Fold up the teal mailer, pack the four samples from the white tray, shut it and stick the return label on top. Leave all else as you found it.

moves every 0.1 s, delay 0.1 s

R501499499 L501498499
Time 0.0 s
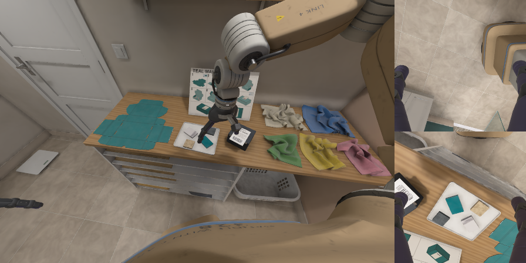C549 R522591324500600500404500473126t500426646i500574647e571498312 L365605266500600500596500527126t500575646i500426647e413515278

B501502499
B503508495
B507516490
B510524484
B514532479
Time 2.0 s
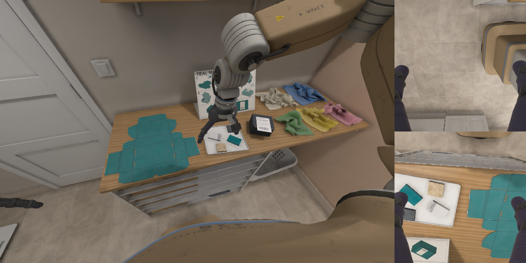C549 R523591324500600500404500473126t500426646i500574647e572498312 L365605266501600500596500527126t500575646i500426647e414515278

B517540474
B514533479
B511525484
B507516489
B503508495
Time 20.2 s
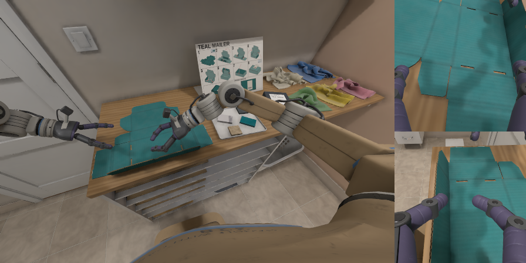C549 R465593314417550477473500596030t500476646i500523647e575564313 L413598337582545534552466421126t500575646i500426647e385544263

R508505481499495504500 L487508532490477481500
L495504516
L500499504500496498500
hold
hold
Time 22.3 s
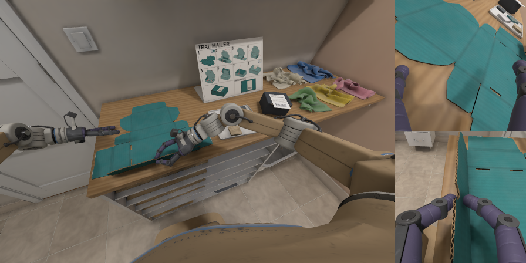C549 R466605309416547472468500595004t500490646i500510647e577572309 L410604345580535548560450437126t500575646i500426647e388553264

Rt500504498i500492496
R501497500t500517490i500474484
R500490501t500528481i500460469
R500480502t500532478i500456464
R499469503
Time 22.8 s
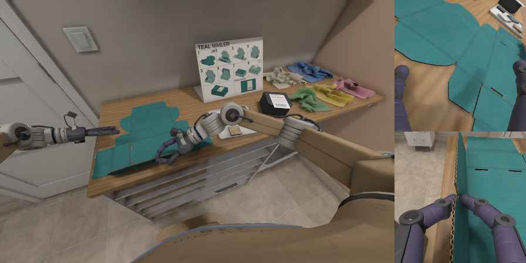C549 R466603310416547472468500595000t500493645i500506646e576570310 L410604345580535549560450437126t500575646i500426647e388553264

R499460504i500457465
R499457504500499500500
R499460504t500529480
R499468503 L505498498
R500478502 L509498499i500499499
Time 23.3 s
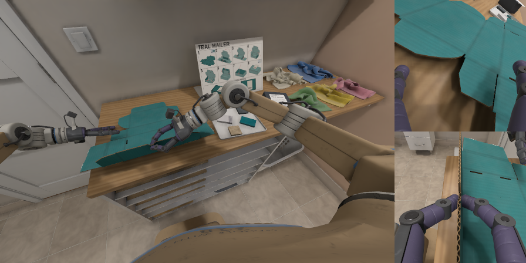C549 R465584312417547472468500595000t500494644i500506645e574561315 L410604345580535549560450437126t500575646i500426647e388553264

R500487501 L516498502
L523498504
L527498506
L527498506i500499500
L523498505
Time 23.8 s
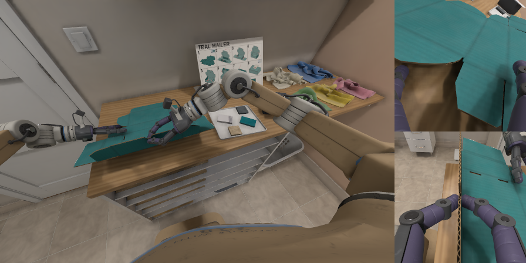C549 R465580313417547471468500595000t500494644i500506645e574559316 L419604348580535548560450437126t500575646i500426646e390555264

R502500498 L518498503
R502503498 L511498500
R501508497 L506499498500500500500
R502518496 L504501497502500502500
R502527495e504513495 L505503496505500505500
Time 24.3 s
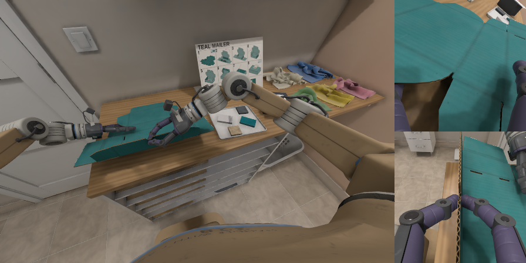C549 R465583312417547471468500595000t500494644i500506645e574562315 L425604350580536549561451437126t500575646i500425646e390556264

R503533495e505515493 L506506494509500508500i500500501
R503533495 L505508493512500511500
R503531495 L505509494513500513500
R502527495 L504509495513500513500i500501500
R502519496 L503507496513500512500
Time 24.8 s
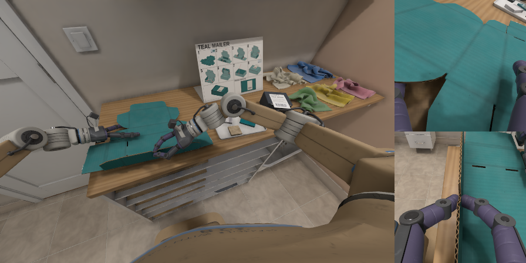C549 R466599310416547471468500595000t500494644i500506645e576569311 L427609348573540556567475430126t500575646i500425647e383563253

R502513497 L502507496513500512500
R502506498 L502506497510500510500
R501503498 L502505498508500508500
R501500499 L501503499506500506500
L501503499505500505500i500499499
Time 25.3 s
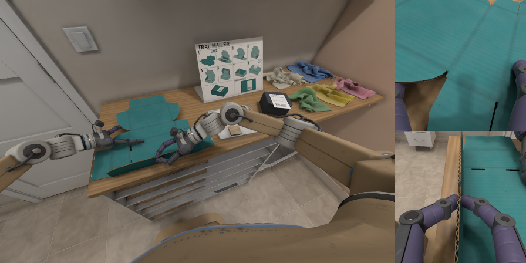C549 R466605309416547472468500595000t500494644i500506645e576571310 L427613348566541563569500428126t500575646i500427647e381567248

hold
Lt500498500
Li500498499
Li500498499
Lt500497501
hold
